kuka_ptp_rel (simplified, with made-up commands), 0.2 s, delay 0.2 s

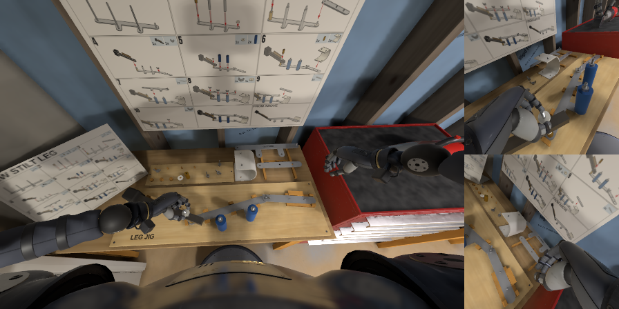R joints 16 108 -45 127 95 -18 -2, 385 -363 251, -1 9 -100, 90 43 3, 3, tips 15 38 125, 21 56 125, 4 56 125, -13 57 122, -28 58 109. L joints 25 77 -77 132 22 -20 64, 302 167 125, -15 -40 -90, -90 43 -4, 11, tips 17 -28 124, 15 -65 125, 7 -45 62, -10 -43 56, -22 -42 51. Torso joints 854. Base. Camera 123 -3 724, 59 -3 -80, -4 -100 0

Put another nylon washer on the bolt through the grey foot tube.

R: GRIP(3.3)
L: PTP_REL {A1 -1.43, A2 -1.06, A3 0.41, A4 -1.59, A5 -1.62, A6 0.75, A7 0.54}
L: GRIP(0.0)
